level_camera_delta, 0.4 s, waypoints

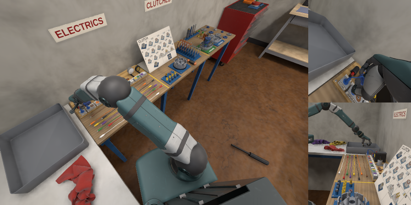R -501 667 452, -13 99 5, -83 -14 54, 8, tips 18 31 106, 18 64 108, 6 43 75. Base. Camera 1629, 0 81 59, 100 0 0

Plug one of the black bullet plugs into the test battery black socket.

R606499481480531509499t500500500i500499500m500500499 B500500500
